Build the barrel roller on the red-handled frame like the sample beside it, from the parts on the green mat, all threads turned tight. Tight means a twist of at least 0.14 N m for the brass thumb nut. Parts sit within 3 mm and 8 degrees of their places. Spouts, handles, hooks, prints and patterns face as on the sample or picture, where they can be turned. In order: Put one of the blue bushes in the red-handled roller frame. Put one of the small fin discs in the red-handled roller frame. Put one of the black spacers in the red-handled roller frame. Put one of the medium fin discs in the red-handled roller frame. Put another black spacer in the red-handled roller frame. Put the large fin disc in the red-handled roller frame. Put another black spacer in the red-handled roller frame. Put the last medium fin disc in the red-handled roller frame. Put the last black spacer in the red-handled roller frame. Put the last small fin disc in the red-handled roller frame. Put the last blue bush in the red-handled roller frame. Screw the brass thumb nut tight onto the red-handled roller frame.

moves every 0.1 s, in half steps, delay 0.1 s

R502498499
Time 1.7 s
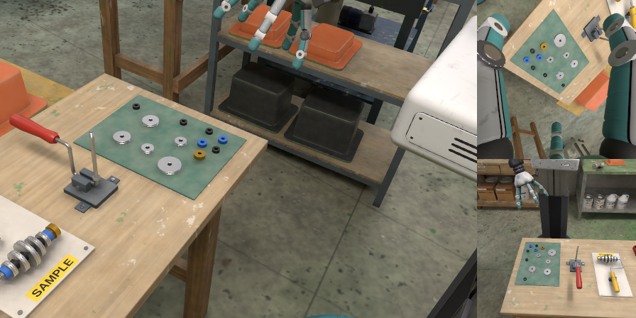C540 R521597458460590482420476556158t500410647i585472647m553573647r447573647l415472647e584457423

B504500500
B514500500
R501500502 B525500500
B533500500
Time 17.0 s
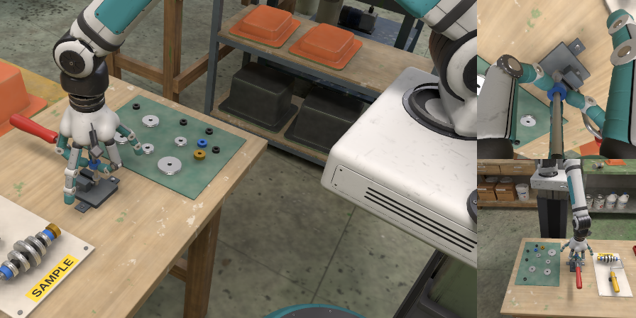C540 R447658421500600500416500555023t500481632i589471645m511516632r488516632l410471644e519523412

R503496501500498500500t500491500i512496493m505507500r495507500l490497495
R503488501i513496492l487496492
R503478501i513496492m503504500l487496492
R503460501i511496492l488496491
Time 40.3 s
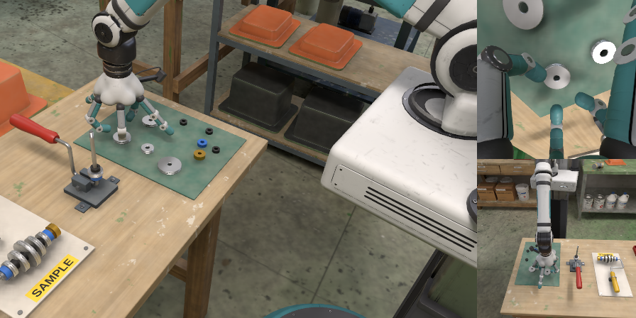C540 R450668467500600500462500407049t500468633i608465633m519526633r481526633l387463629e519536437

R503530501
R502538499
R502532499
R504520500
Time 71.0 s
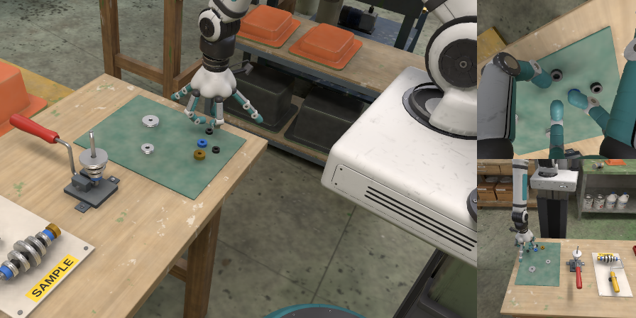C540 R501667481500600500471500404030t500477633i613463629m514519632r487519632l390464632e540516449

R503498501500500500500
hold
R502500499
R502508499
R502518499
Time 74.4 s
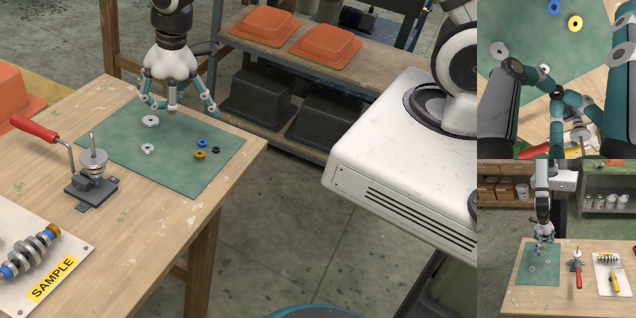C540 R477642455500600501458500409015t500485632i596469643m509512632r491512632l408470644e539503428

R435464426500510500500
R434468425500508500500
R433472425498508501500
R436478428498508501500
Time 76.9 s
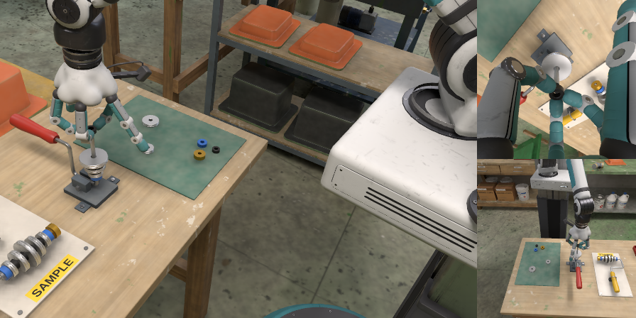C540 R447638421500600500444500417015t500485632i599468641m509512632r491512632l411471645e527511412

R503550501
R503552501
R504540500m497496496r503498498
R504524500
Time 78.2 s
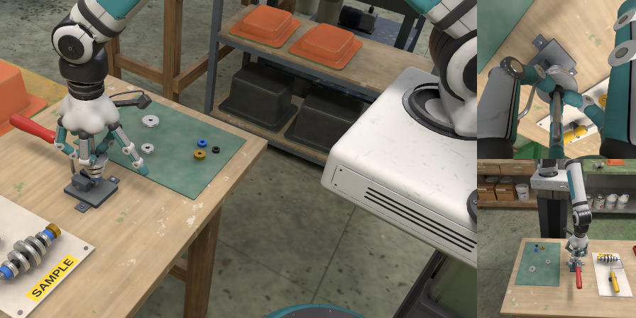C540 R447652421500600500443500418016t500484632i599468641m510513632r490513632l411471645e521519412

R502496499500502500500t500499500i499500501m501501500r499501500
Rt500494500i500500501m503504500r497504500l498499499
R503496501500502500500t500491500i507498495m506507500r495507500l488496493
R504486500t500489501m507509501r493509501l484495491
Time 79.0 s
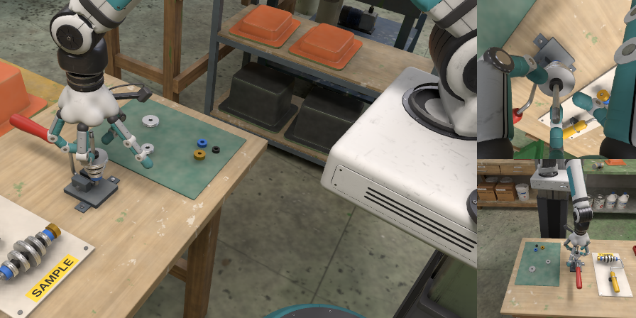C540 R447646421500600500442500419045t500469633i609465633m518524633r482525633l394466636e523515412

R510436526l496499497
R516460554l496499496
R524484581
R529504597
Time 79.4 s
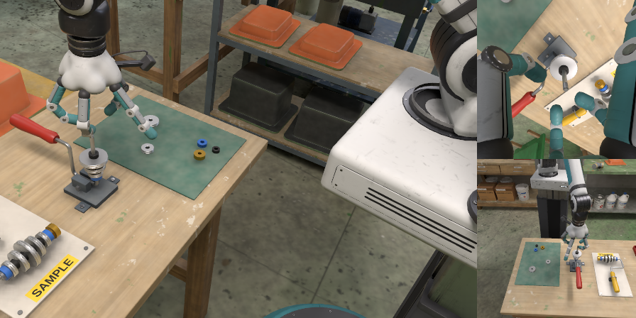C540 R449633427500600500442500419049t500468633i609465632m519526633r481526633l389464631e529508414

R528518599
R529530597
R528538595
R527542593
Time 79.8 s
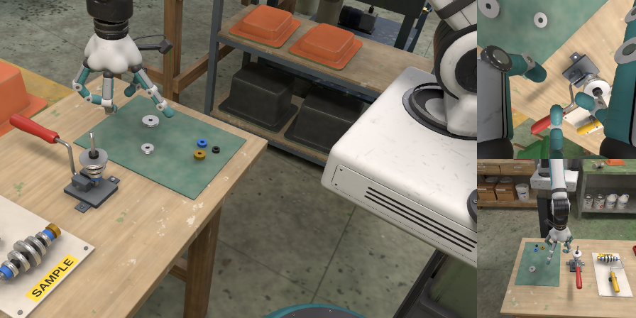C540 R454637448500600500442500419049t500468633i609465632m519526633r481526633l388464629e530510424

R528548590
R527554587
R525558583
R523562578
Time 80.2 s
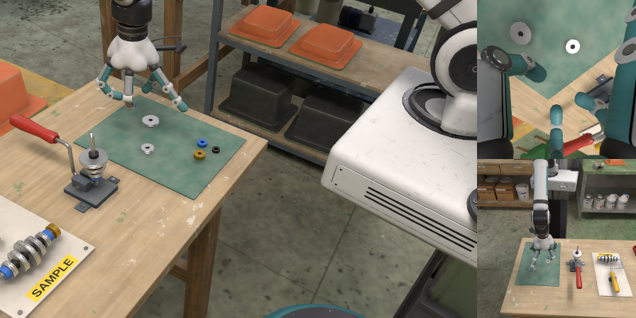C540 R460647468500600500442500419049t500468633i609465632m519526633r481526633l387464629e529517435

R522566571
R519564555
R514554540
R507538521
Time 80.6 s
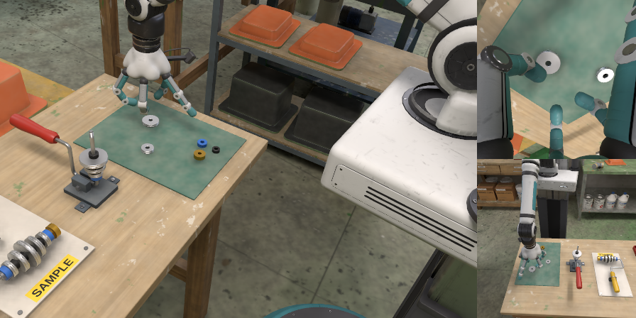C540 R464662483500600500442500419049t500468633i609465632m519526633r481526633l387464629e527528445

R506524508
R503512503
hold
hold
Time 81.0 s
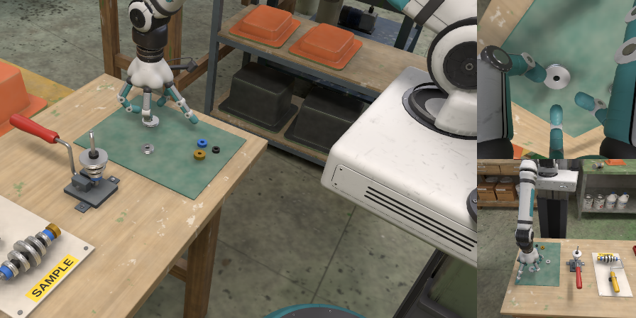C540 R464668486500600500442500419049t500468633i609465632m519526633r481526633l387464629e526533447

hold
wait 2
R501496497
hold
hold
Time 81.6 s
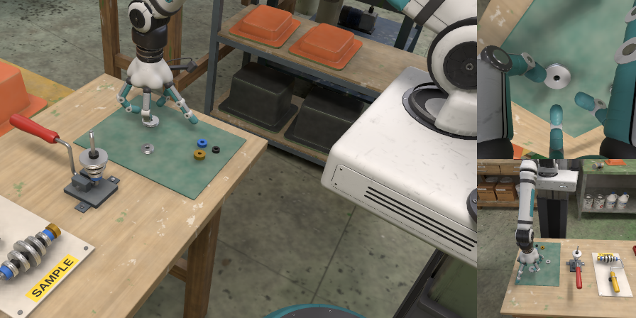C540 R464668486500600500442500419049t500468633i609465632m519526633r481526633l387464629e526533447

hold
R503508501
R504520500
R504532500
R503538501
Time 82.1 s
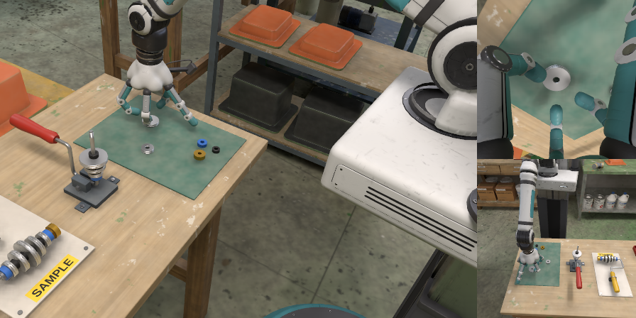C540 R464670486500600500442500419049t500468633i609465632m519526633r481526633l387464629e525535447

R503532501
R502520499
hold
R502502499
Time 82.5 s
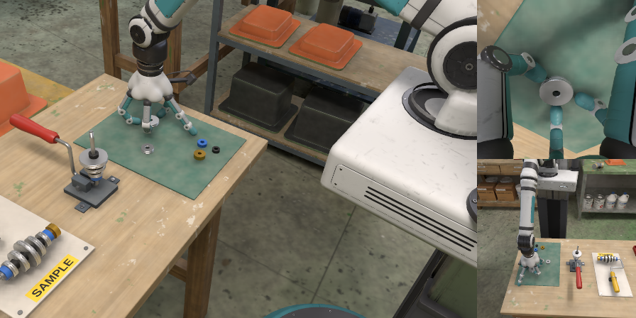C540 R464677486500600500442500419049t500468633i609465632m519526633r481526633l387464629e524540448

hold
hold
Rt500503500m497497500r502497500
R503500501500498500500t500505500m496496500r503496500
hold
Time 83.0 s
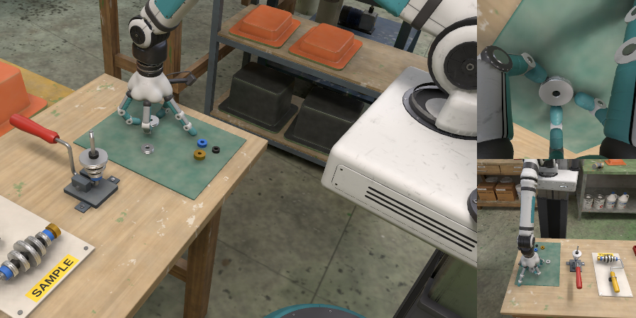C540 R464677486500600500442500419046t500469633i609465632m519525633r482525633l387464629e523540448

Rt500502500m497496500r503496500
R504500500500498500500t500501500m497496500r503496500
Rt500502500m500499500r501500500
R504500500500498500500t500504499i503499497m499499499r501499499l501500501
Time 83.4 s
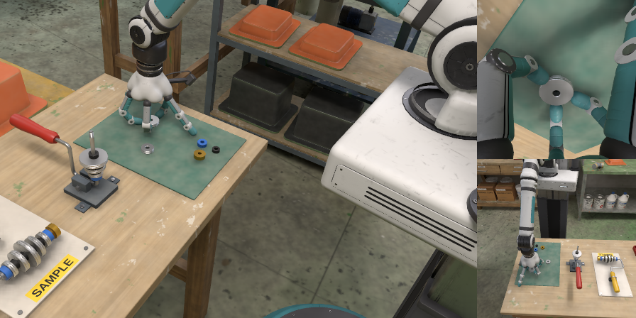C540 R464677486500600500443500418038t500472633i609465632m516521633r484521633l387464629e523540448

Rt500506497i500500499m498498498r502498498l504501504
R504490498t500507496i497501503m497496497r503496497l506502505
R503474497i495502504l506502505
R498446492i495502504m497495497l506502505
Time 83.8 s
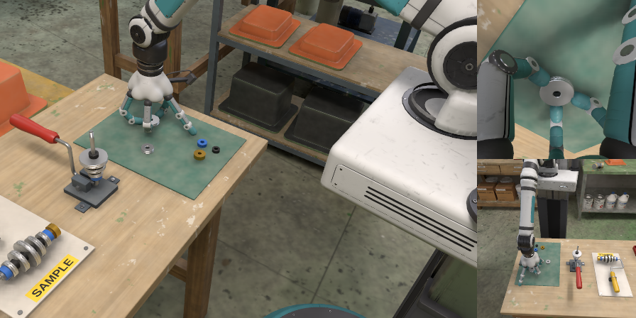C540 R464676485500600500444500417037t500474632i606466635m515522632r484522632l392465633e524539448

R496426482i495501504l506502505
R492414464i494502504l506502504
R488414446t500505498i496501503l506502504
R484420432i498500501l506502504
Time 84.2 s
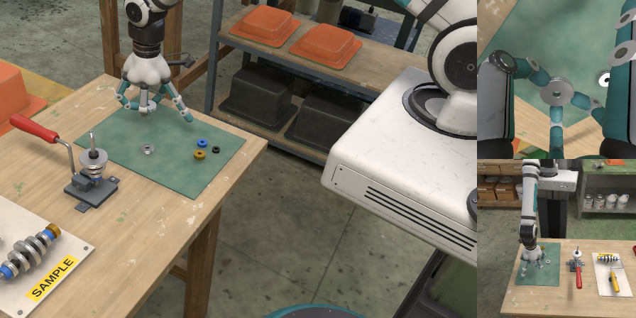C540 R463660480500600500444500417037t500474632i599468641m515522632r484521632l399467639e526528444

R481426425l507502504
R480434419
R479440415r503496498l505502503
R479446411t500505497l505502502
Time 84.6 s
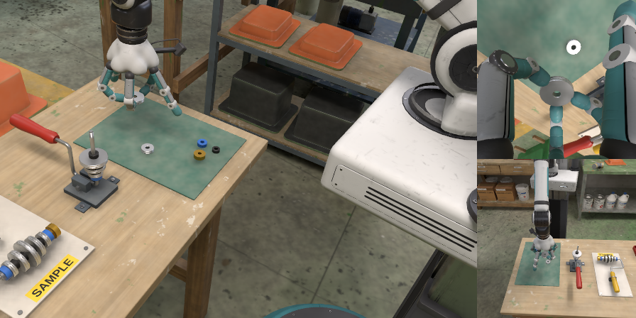C540 R458645463500600501444500417037t500474633i596468643m515522632r484521632l406469643e529516433

R478450409
R477456407
R477462407
R478470409
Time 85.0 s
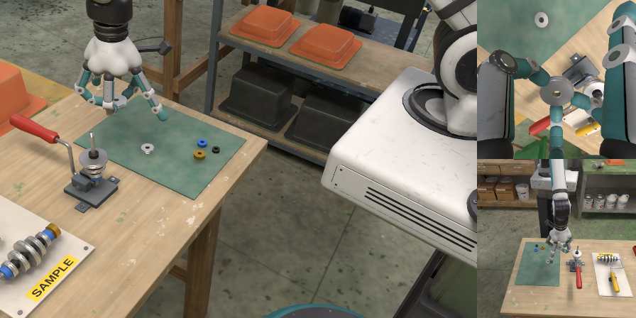C540 R453636443500600501443501417037t500474633i596468643m515522632r484521632l410471645e530510422

R480476414
R482484427
R487490442
R493496461
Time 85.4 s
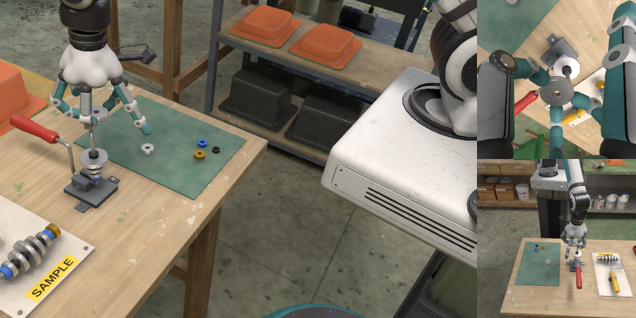C540 R448631426500600501443501417037t500474633i596468643m515522632r484521632l410471645e530508414

R497498479
R500498491
hold
hold
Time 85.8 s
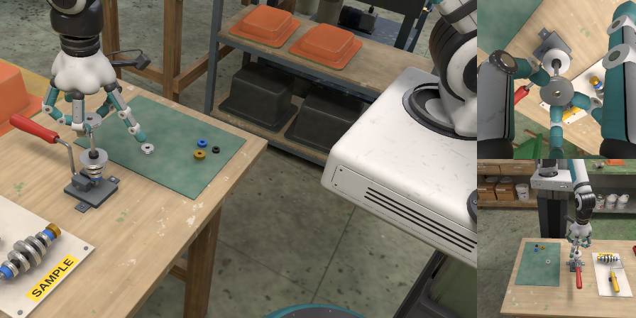C540 R447631421500600500444500417037t500474633i596468643m515522632r484521632l410471645e529508411

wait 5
R503506503
R503516503
R503520501
R502518499
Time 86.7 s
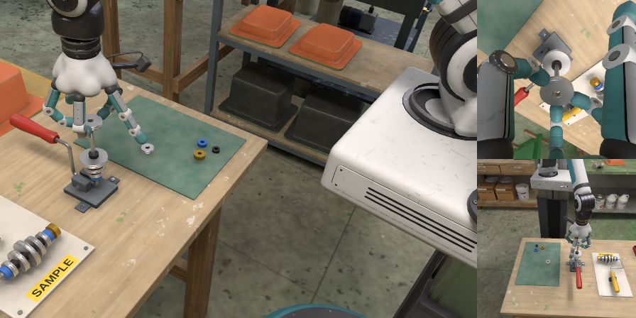C540 R447633422500600500444500417037t500474633i596468643m515522632r484521632l410471645e528509411

R502514499
R503512501
R503520501t500506497r504497498l501500501
R503532501
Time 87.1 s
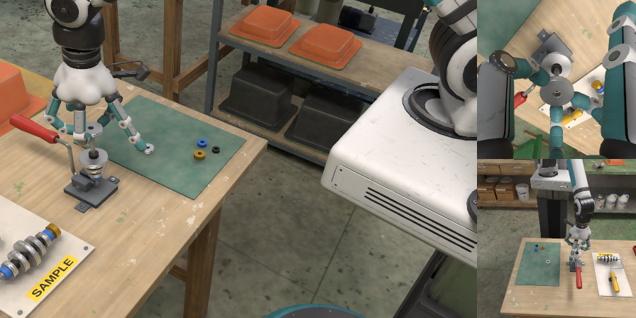C540 R447637421500600500444500417037t500474633i596468643m515522632r484521632l410471645e527511411

R503542501
R503546501
R504536500
R504522500
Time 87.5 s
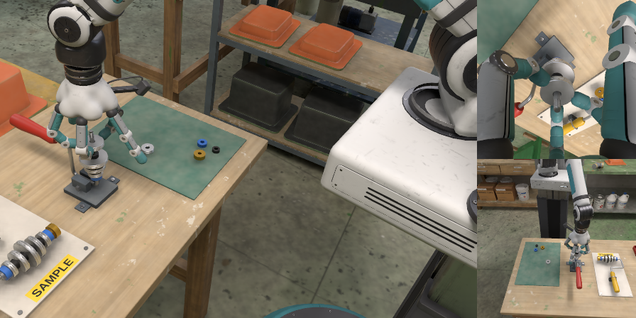C540 R447646422500600500444500417037t500474633i596468643m516522632r485522632l411471645e523516412

R504508500
hold
R503498501
hold
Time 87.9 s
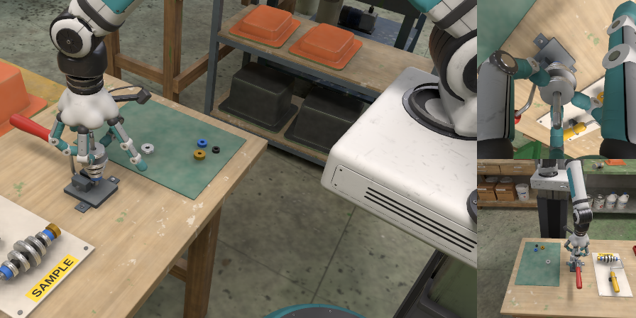C540 R447649422500600500444500417037t500474633i596468643m516522632r485522632l411471645e522517412

Rt500504497i503499498m498497498r502497498
Rt500501499i501500499m499499499r501499499
R502498499500498500500t500499500i501500500m500501500r500501500
hold
R503498501500498500500t500499500m500501500r499501500
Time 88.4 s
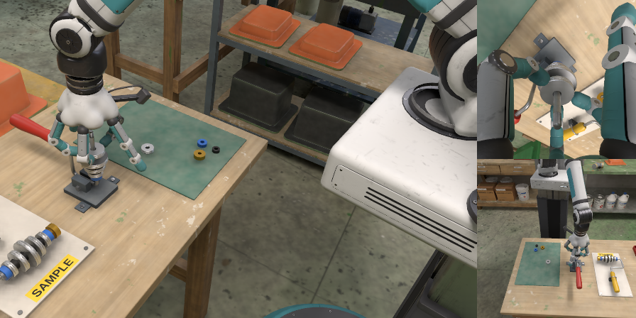C540 R447649421500600500444500417039t500473633i595469643m516523633r484523633l411471645e522518412

Rt500499500m501501500
R503496501501498502500t500496500i502499499m502502500r498502500l497499499
Rt500496500m503503500r498503500
R504496500500498500500i506498496m502502500l491497495
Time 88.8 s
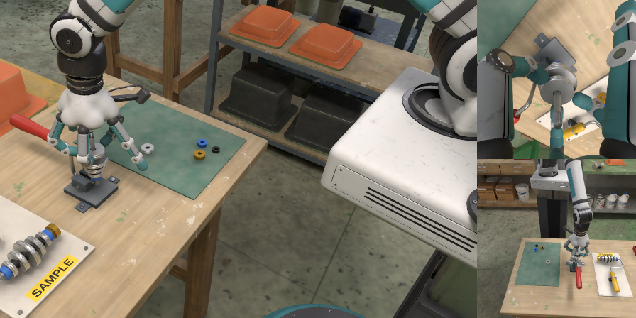C540 R447649422500600500445500416043t500470633i597468642m517524633r483524633l410471645e522517412

R504492500i506498495l488496492
R503484501i511497491l484495489
R503476501i508498494
R503472501l490497493
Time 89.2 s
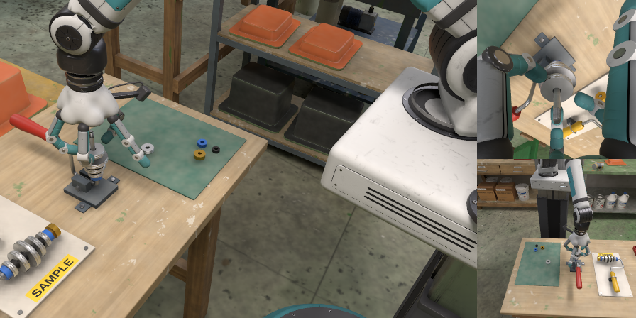C540 R447647422500600500446500416048t500468633i602467638m519526633r482526633l396466636e522517412

R503480501l494498495
Ri504499496
Ri504499496l498499498
Rl498499498
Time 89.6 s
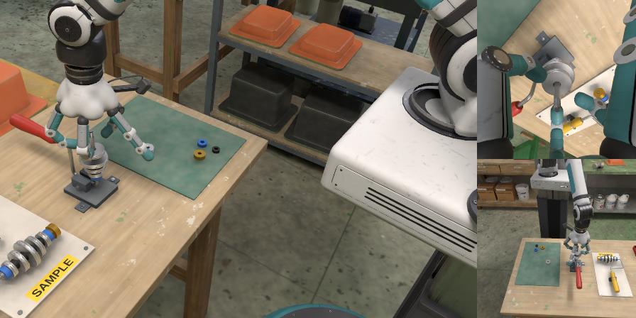C540 R447644422500600500446500416048t500468633i607465634m519526633r482526633l389464631e524515412

R502494499t500501500i506498495m499499500r500498500
R502484499500496500500t500504500m497496500r502496500
R504472500500492500500t500508500
R508448503498486501500t500508500m497496500r503496500
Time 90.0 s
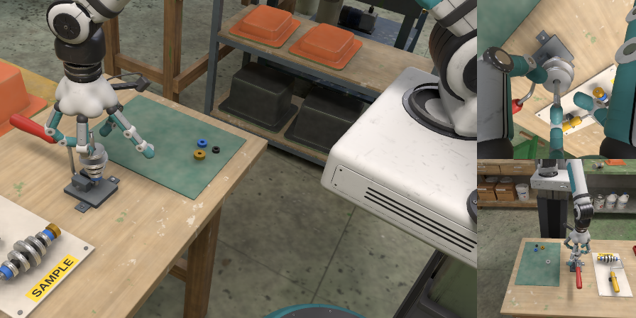C540 R447643421500600500448500415043t500471633i610464632m517524633r482524633l387463629e524514412

R515428509498482501500m497496500r503496500
R533422524500482500500m497496500r503496500
R555428538500482500500t500502499m499498499r501498499l501501501
R571438549500480500500t500500499m499499500r501499500l500501500
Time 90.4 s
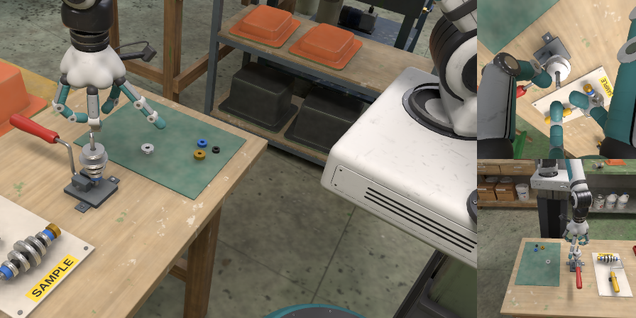C540 R452628425500600500459500409031t500477633i611464631m514519633r486520633l387463629e531506412

R578450554500480500500t500499500i502499498m499499500r501499500l500500499
R581460557500482500500t500499500l499499499
R584466558502482499500
R587472559501480497500
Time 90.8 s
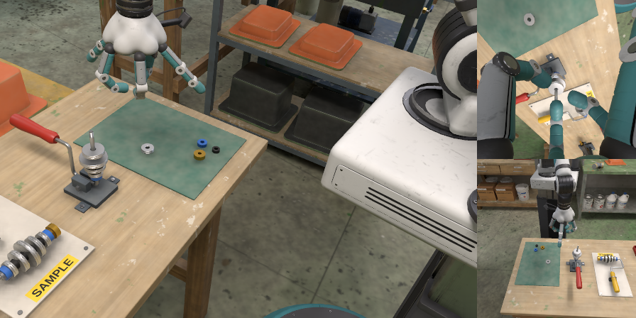C540 R468618437499600500472499404030t500477632i613463629m513518633r486519633l387463629e545495415

R588476561499480498500
R588484561500482500500
R588490561502482499500
R588502561501480497500
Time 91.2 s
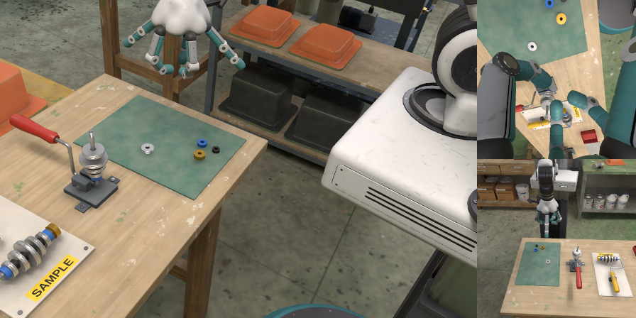C540 R486614450499600500486500401029t500477632i613463629m513518633r487518633l387463629e558488418

R584518558499480498500
R572544551500482500500
R558566539502482499500
R539586526502480499500
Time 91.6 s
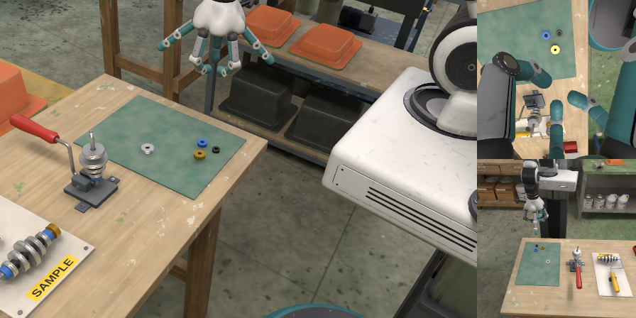C540 R502621461499600499501499400029t500477632i613463629m513518633r487518633l387463629e564486422

R522598514502480499500
R511604506500482500500
R505604502500482500500
R504602500501482502500
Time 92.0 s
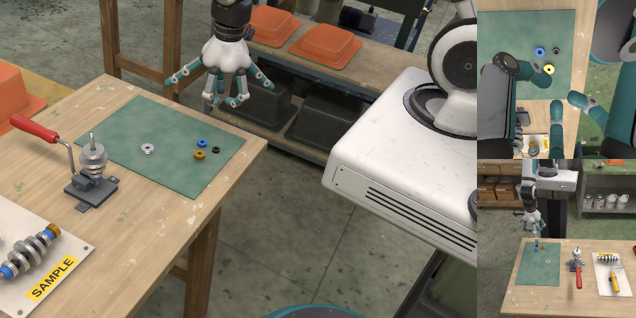C540 R506642464500600499515499401029t500477632i613463629m513518633r487518633l387463629e554494431

R504598498501480502500
R502584499501480502500
R502568499503482501500
R503546501503486501500
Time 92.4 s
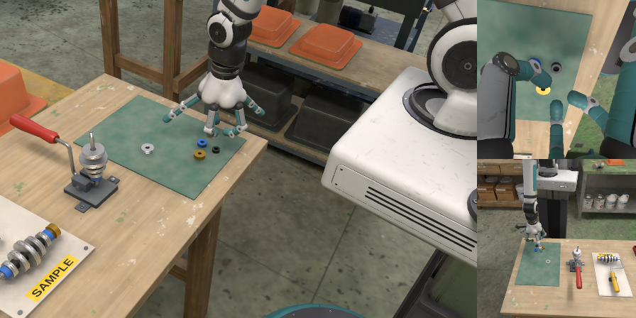C540 R506663464500600500529500404029t500477632i613463629m513518633r487518633l387463629e542506440

R503526501501490502500
R503510501
R502502499500498500500
hold
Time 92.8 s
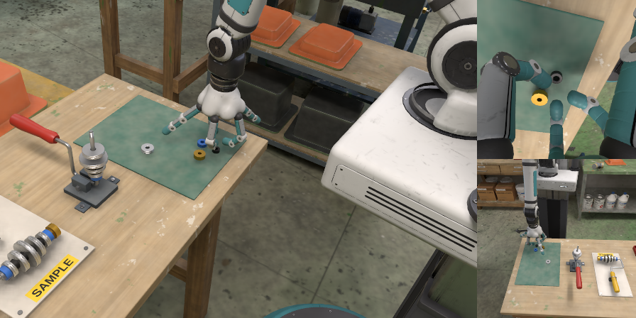C540 R506668464500600500535500406029t500477632i613463629m513518633r487518633l387463629e539511442

hold
R502508499
R502520499
R503532501
